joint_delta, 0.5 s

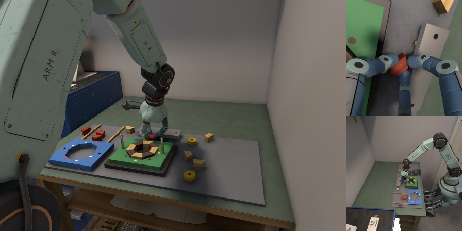R joints 4 22 107 32 32 -17, 506 29 40, 23 26 -94, 95 -26 16, 18, tips 0 -19 146, 12 7 144, -15 10 146. Torso joints 190. Base. Camera -138 -256 417, 87 27 -41, 28 -96 -4

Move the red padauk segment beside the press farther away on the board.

R408451479411538656484t500503499i498499500m503495498 B500500500
